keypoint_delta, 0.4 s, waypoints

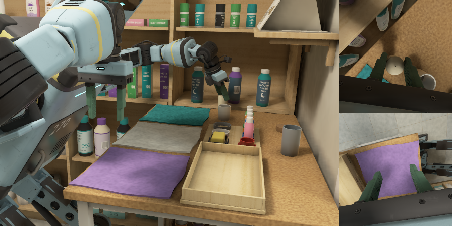R -140 215 739, -1 100 -1, -97 -1 23, 57. L 237 324 1400, 40 91 13, 33 -1 -95, 34. Base. Camera 397, 0 27 96, 100 -2 0

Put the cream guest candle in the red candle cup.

R500500500 L498452447495500496505500489
